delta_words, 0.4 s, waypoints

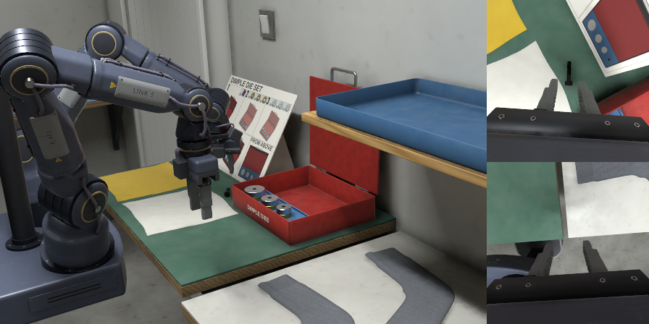R -119 493 1168, 0 100 1, 47 0 -88, 47. L -92 578 1644, 2 92 38, 100 1 -9, 32. Base. Camera 1514, -2 32 95, 100 6 0

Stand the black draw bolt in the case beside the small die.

R left 3 up 1 near 3 tipaway 0 L right 4 down 72 near 1 tipaway 1 ccw 5 tipright 1 B500500500
